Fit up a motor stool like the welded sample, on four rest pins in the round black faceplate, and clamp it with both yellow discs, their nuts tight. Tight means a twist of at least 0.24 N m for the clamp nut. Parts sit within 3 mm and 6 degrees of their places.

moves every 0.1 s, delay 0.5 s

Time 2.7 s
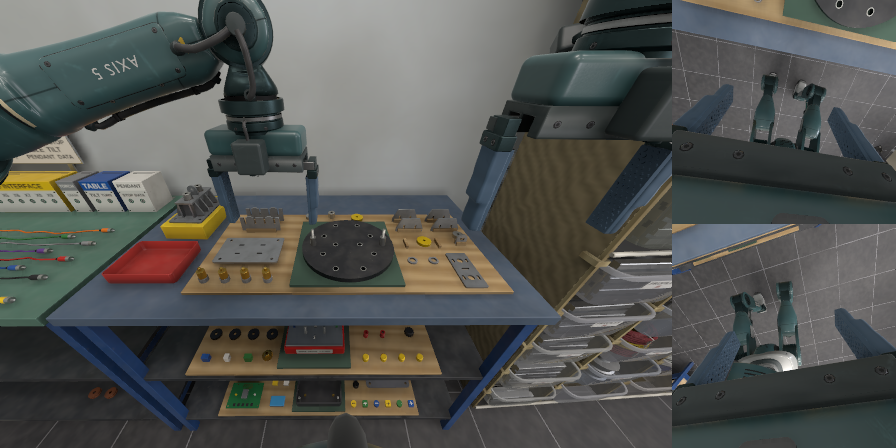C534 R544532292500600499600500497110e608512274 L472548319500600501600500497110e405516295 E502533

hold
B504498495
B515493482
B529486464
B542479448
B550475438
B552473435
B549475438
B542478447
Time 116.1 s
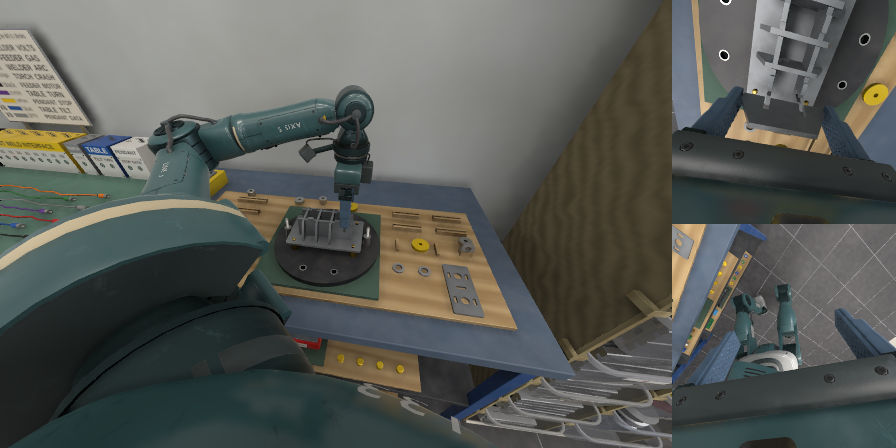C540 R578528237499600499566500425110e609509179 L502580351498600500514500599089e430541343 E549540

L500500500
L499500501500501500500
hold
L500500500
L500502500
L500504500
hold
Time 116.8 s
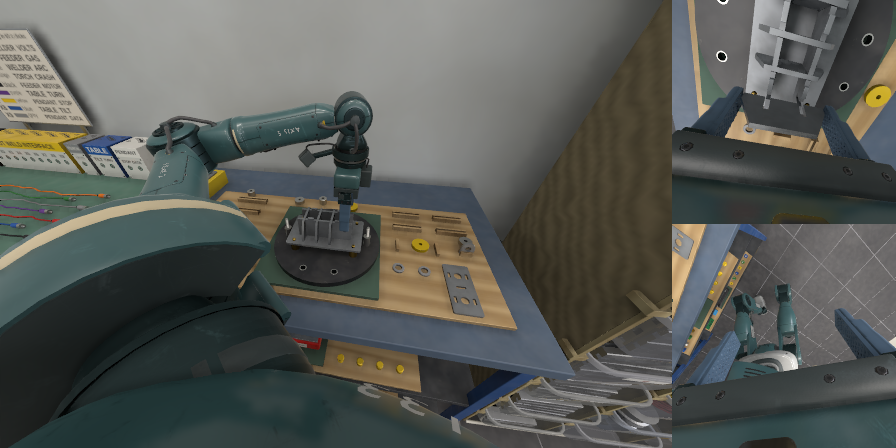C540 R578528237499600500566500425110e609509179 L502582351499600500514500599089e430541343 E549540

hold
hold
L500504500
L500508500
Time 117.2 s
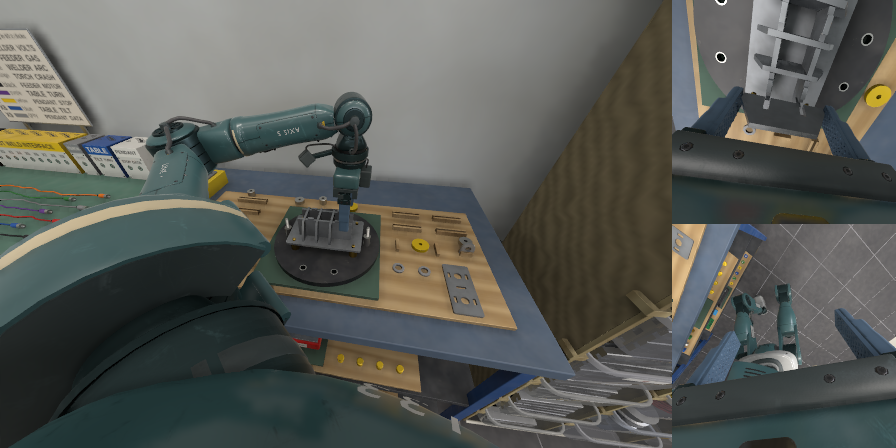C540 R578528237499600500566500425110e609509179 L502582351499600500515500599089e429541343 E549540

L500510499
L500509500
L500507500
L500504500
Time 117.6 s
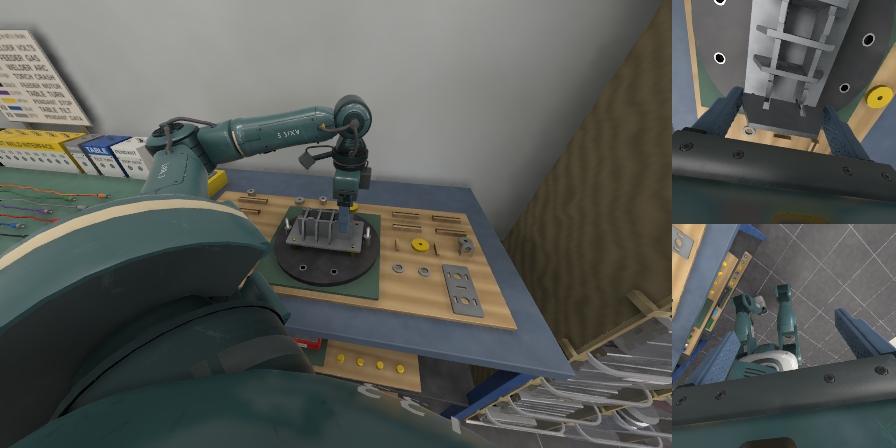C540 R578528237499600500566500425110e609509179 L502583351499600500515500599089e429541342 E549540

L500502500
hold
hold
hold
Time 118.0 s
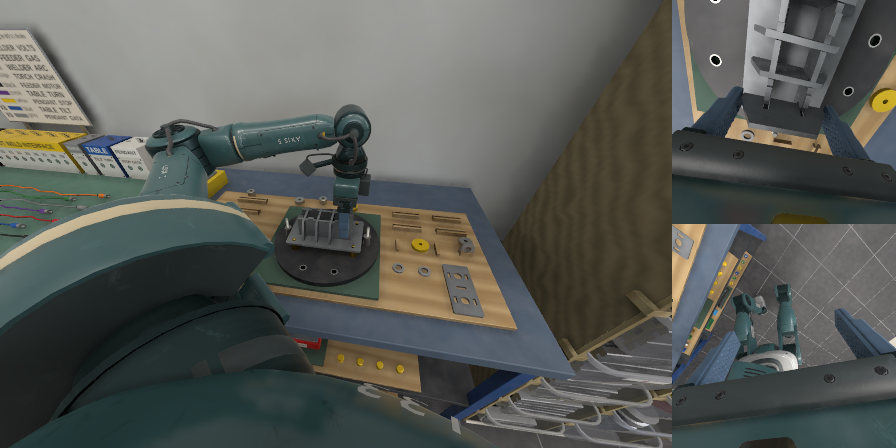C540 R578528237499600500566500425110e609509179 L502587351499600500515500599089e429542342 E549540

L500500500500500499500
L500501500
L500502500
L500502499501500500500
hold
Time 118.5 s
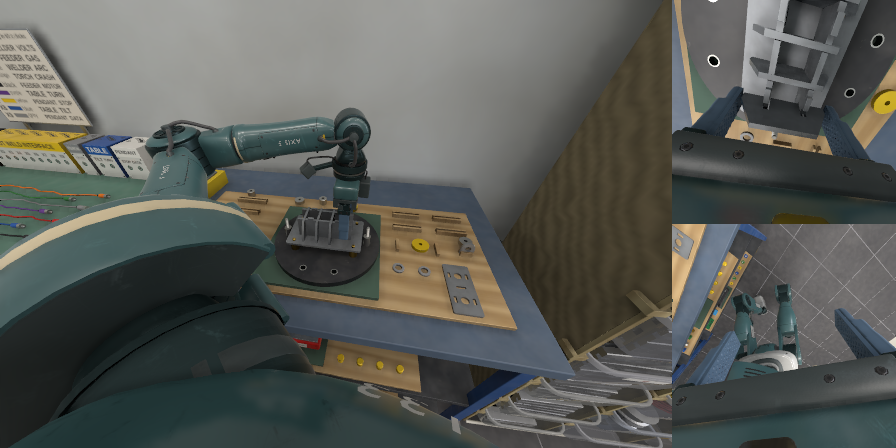C540 R578528237499600500566500425110e609509179 L502588351499600500515500599089e429542342 E549540

L499500500
L499500500
hold
hold
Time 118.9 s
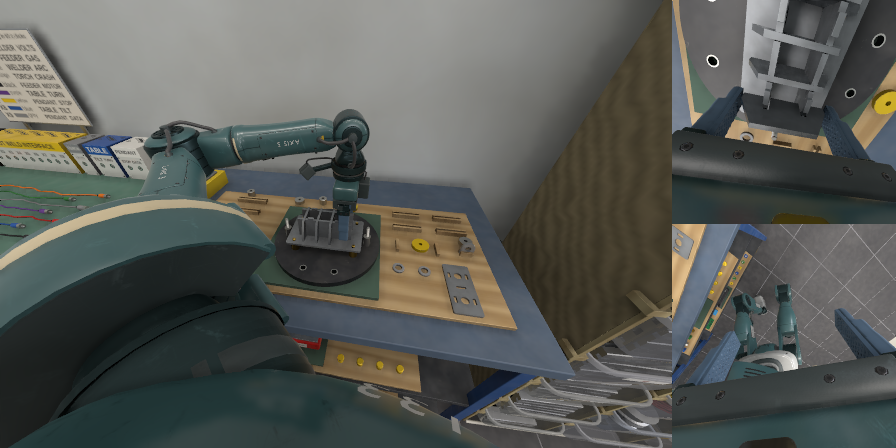C540 R578528237499600500566500425110e609509179 L502589351500600500515500599089e428543342 E549540

L500505500
L500510500
L500512500
L500511500
L500508500
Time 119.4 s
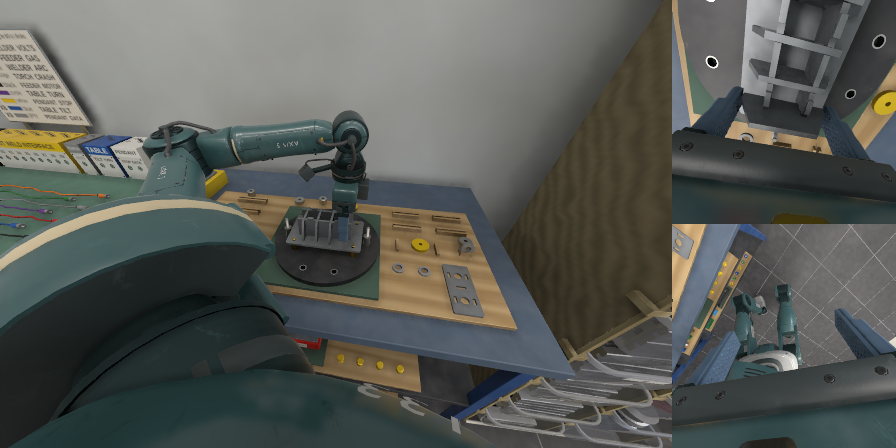C540 R578528237499600500566500425110e609509179 L502589351500600501515499599089e428543342 E549540

L500505500
hold
hold
L500501500500500500514
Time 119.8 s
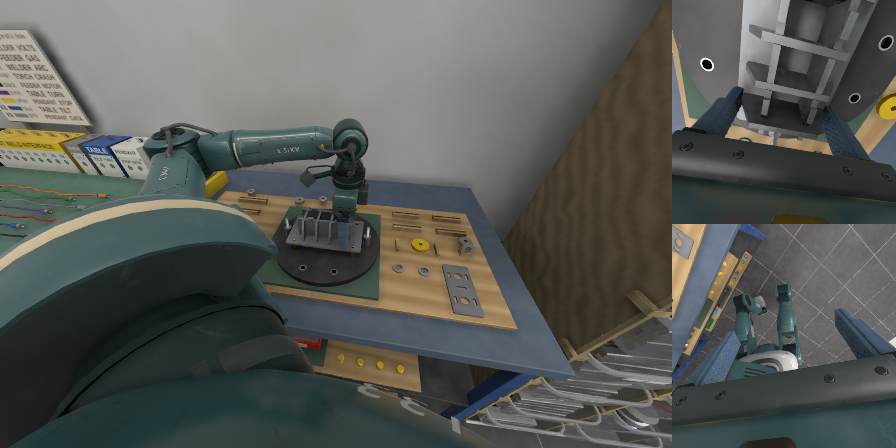C540 R578528237499600500566500425110e609509179 L502593351500600501515499599089e428543342 E549540

L500501500500500500510
hold
hold
hold
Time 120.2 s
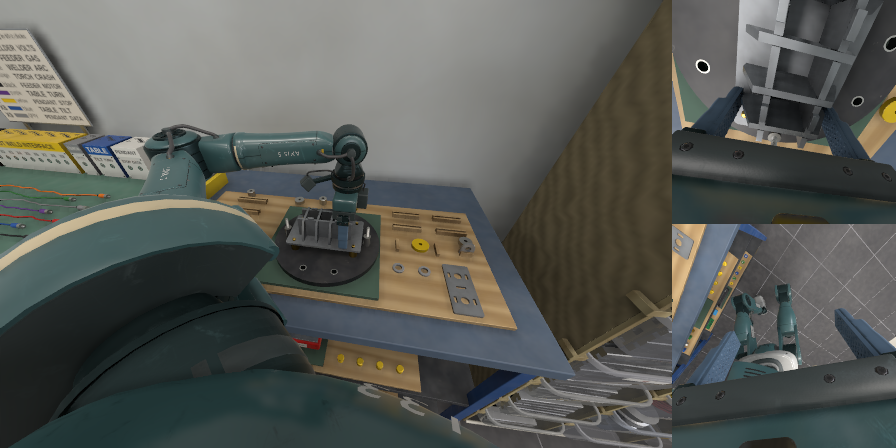C540 R578528237499600500566500425110e609509179 L502595351500600501515499599089e428544342 E549540

hold
L500486500
L501471500500499500500
L504455499500497500503e508490503
L509450496500494500496e515487506
L526466487500482500500e530490512
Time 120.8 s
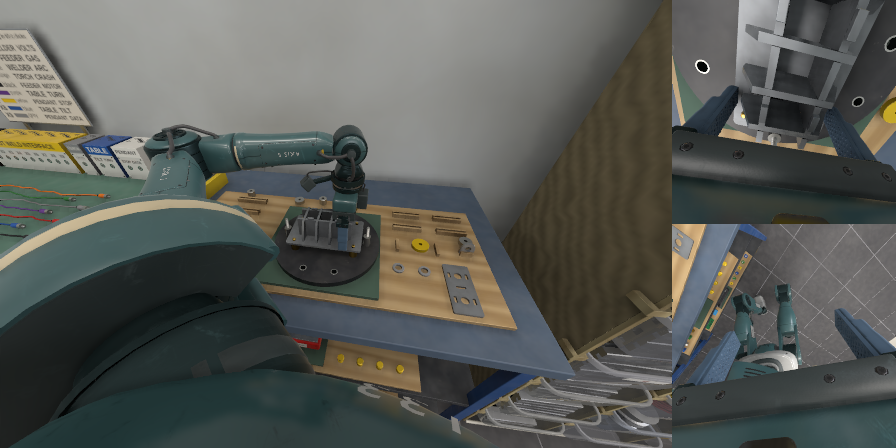C540 R578528237499600500566500425110e609509179 L502595351500600501515499599099e428544342 E549540

L543491478499470501489e543494515
L553508474499463501500e551495515
L554514474500461500496
L553516473501461500500
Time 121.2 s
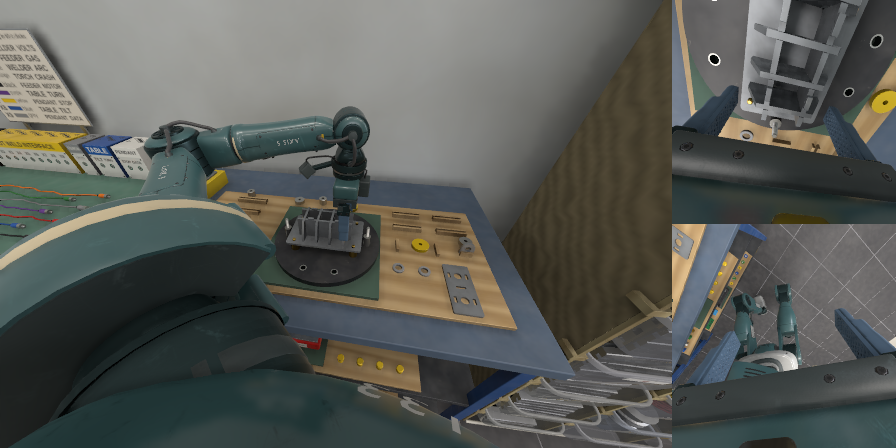C540 R578528237499600500566500425110e609509179 L503585351500600501513499599101e429542342 E549540

L553516473500462500496
L555516473500461499500
L554516474500461499496
L553516474500462500500
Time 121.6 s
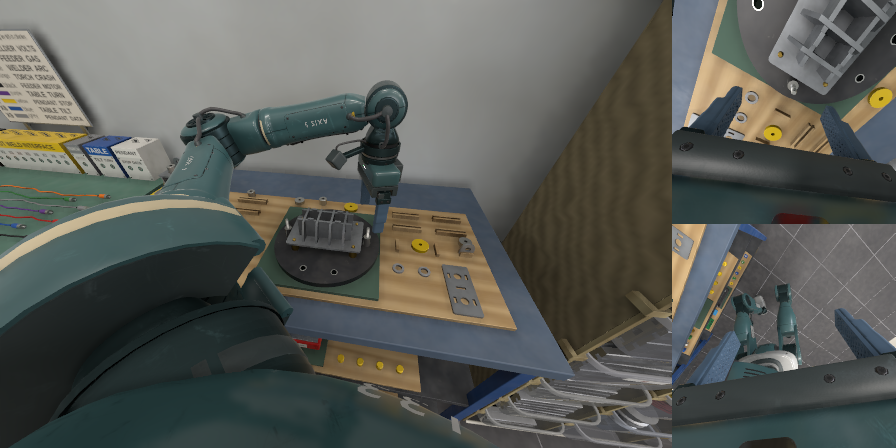C540 R578528237499600499566500425110e609509179 L518578343499600500477500597091e445538348 E549540

L552517475500463500500
L543522479500469499500
L531527484501477499500
L516528492501487499500
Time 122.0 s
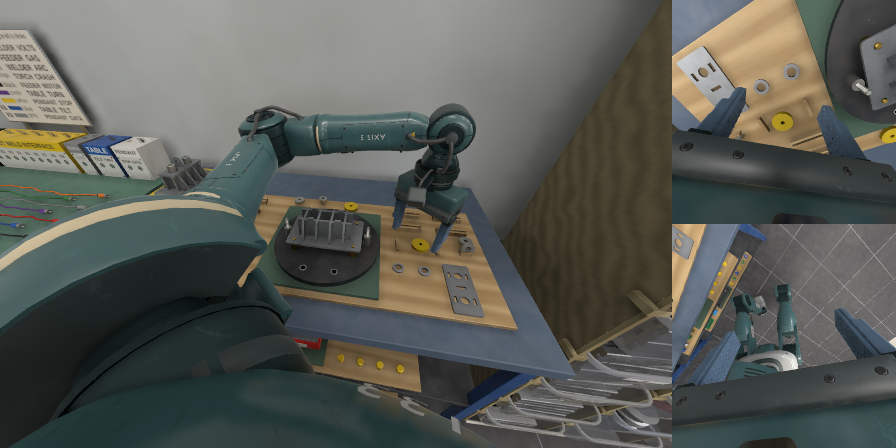C540 R578528237499600500566500425110e609509179 L538583334499600500434500575083e468539350 E549540

L506525498500495499503
L501516501
L500506501500501500496
hold
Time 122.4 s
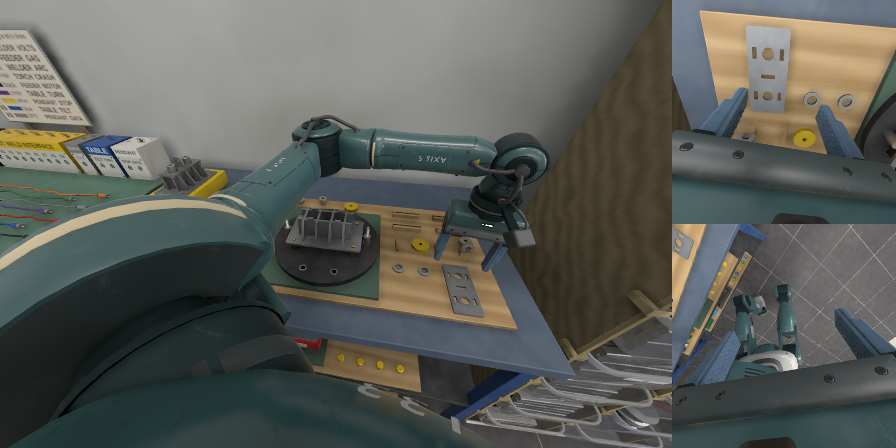C540 R578528237499600500566500425110e609509179 L561591323500600500403500526079e490541345 E549540

hold
hold
hold
L499508500500500500490
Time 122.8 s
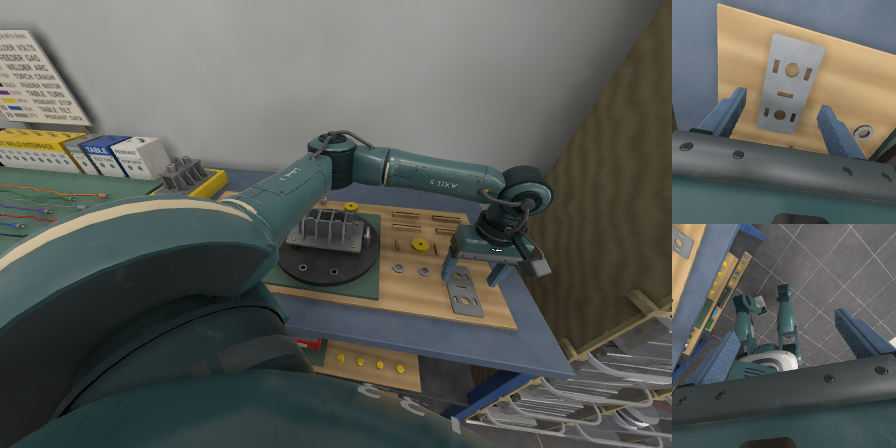C540 R578528237499600499566500425110e609509179 L566601320500600500401500514082e494546344 E549540

L498516499
L498518499
L499514500
hold
L500503500
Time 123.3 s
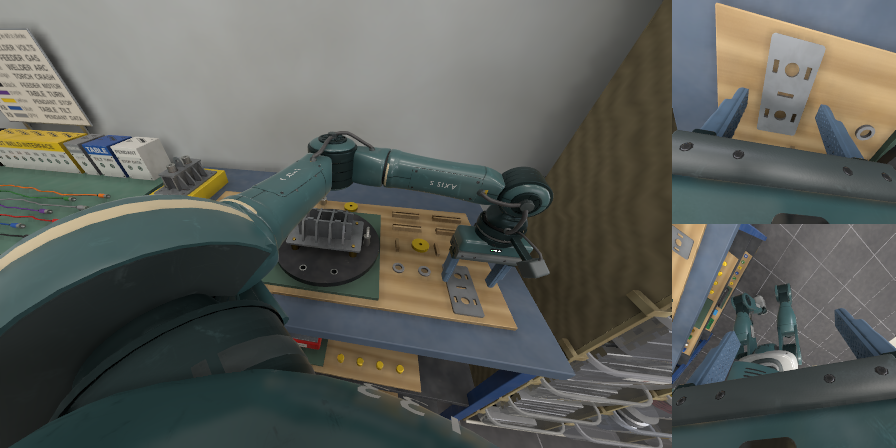C540 R578528237499600500566500425110e609509179 L566601321500600500401500515078e494546344 E549540

hold
L500500500500499500478
hold
hold
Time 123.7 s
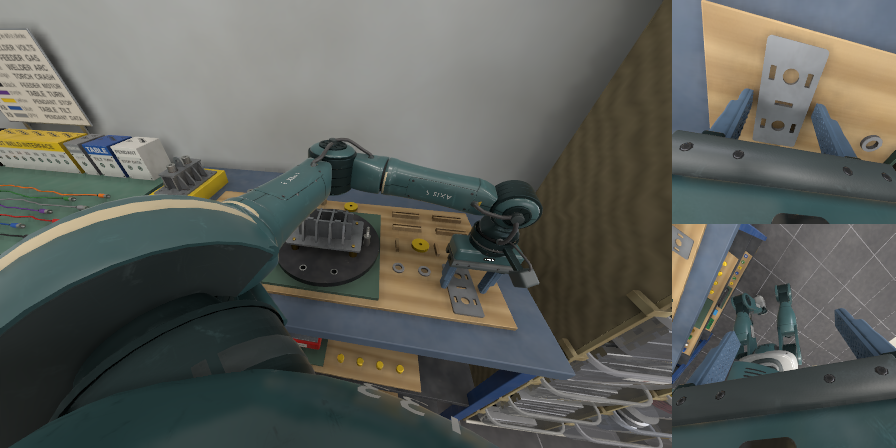C540 R578528237499600500566500425110e609509179 L565607320500600500401500515068e494549344 E549540

hold
hold
hold
hold
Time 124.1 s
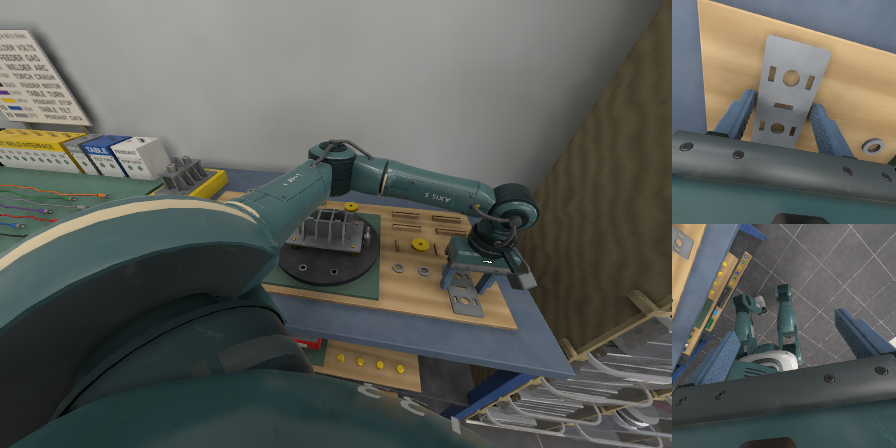C540 R578528237499600500566500425110e609509179 L565608320500600500401500515064e494549344 E549540

hold
L500492500
L500485500
L500481500
L500484500
L500489500
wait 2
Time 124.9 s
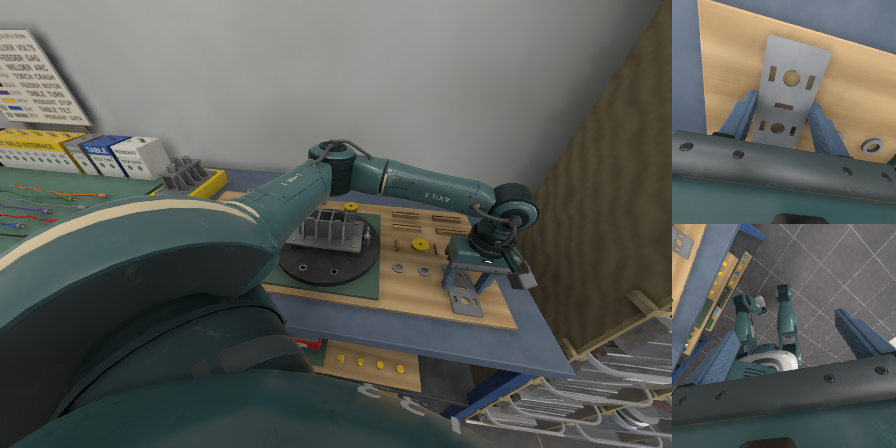C540 R578528237499600500566500425110e609509179 L565607320500600500401500514058e494549344 E549540

hold
L492492504500505500500
L482485508500511500500e481490508
L468479515499519499500e467487513
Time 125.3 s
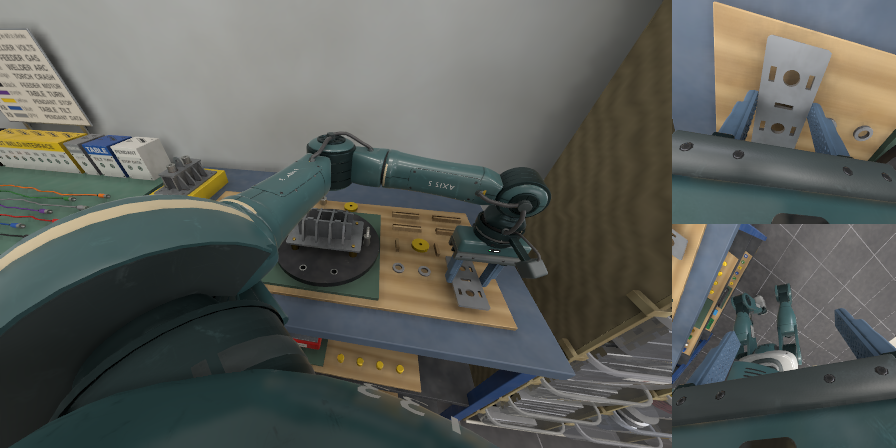C540 R578528237499600500566500425110e609509179 L565601320500600500401500514058e494546344 E549540

L458479519499526500500
L452478522500529500500
L450478522500530500500
L449477523500531500500
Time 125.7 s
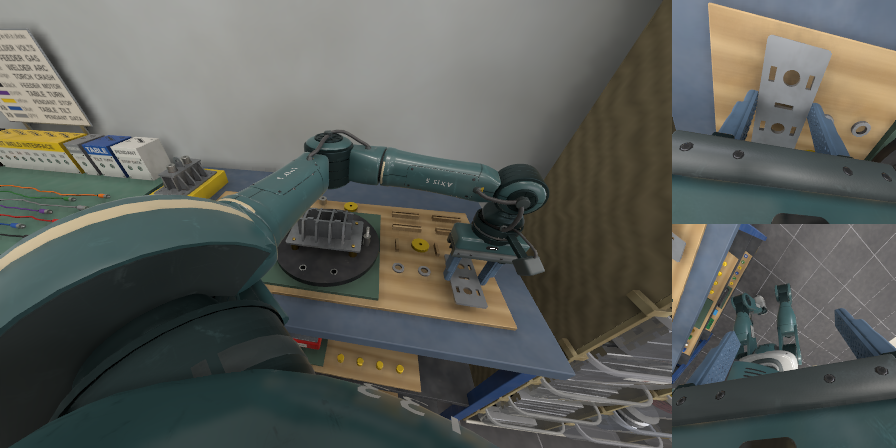C540 R578528237499600500566500425110e609509179 L563599321500600500402500519058e493546344 E549540

L448477523500531501500
L448477523500531501500
L449478523500531500500
L449477523500531500500
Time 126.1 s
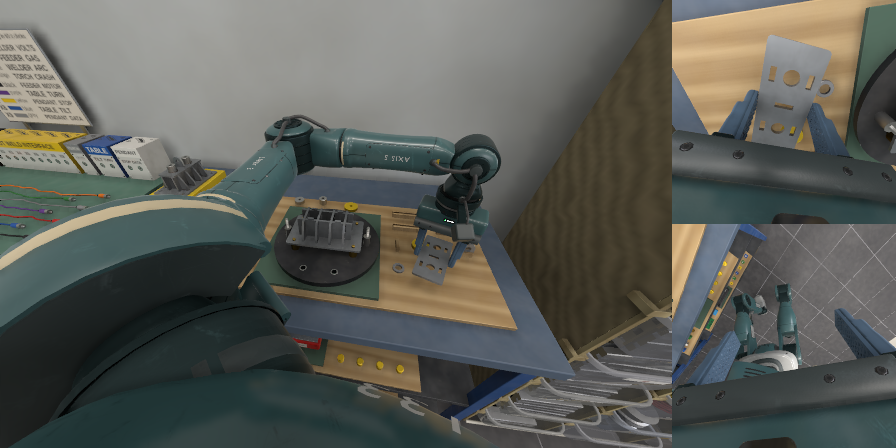C540 R578528237499600500566500425110e609509179 L545591329501600500415501553058e476541349 E549540

L449477524500531501500
L449477523500531501500
L450480523500530500500
L456490520500526500500
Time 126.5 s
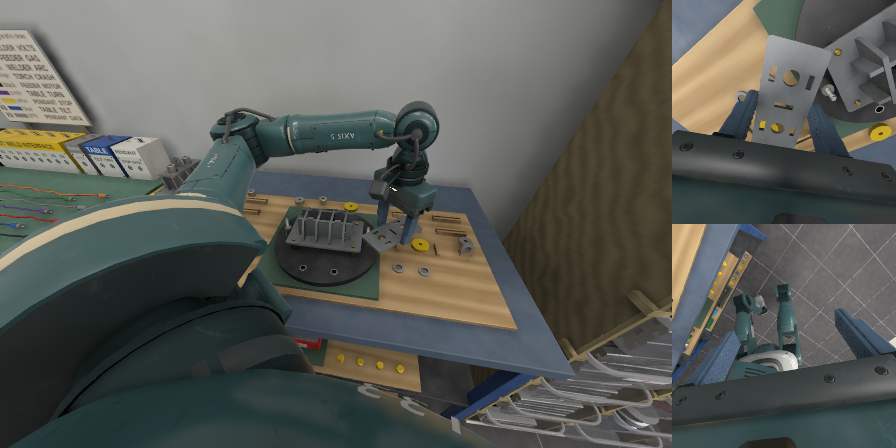C540 R578528237499600500566500425110e609509179 L524581338500600500447500585058e453539349 E549540

L464502516500521500500
L479517510500513501500
L492526504
L499523500
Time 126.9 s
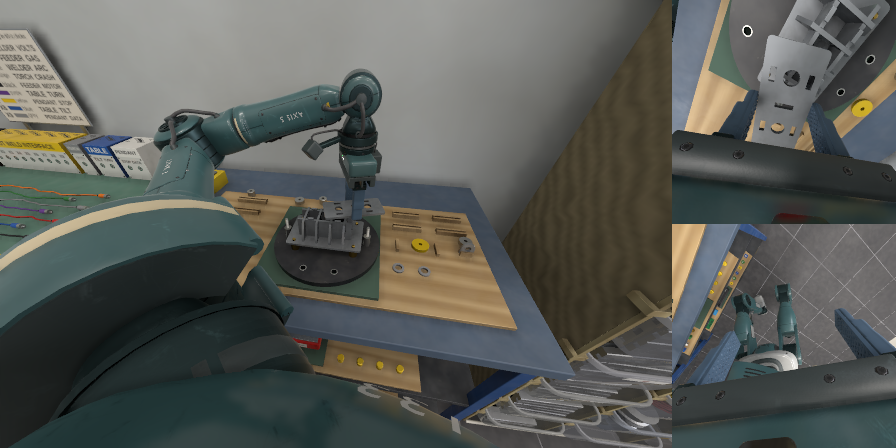C540 R578528237499600500566500425110e609509179 L502572348500600500489500599058e433539344 E549540

L500515499
L500506500
hold
L501499500
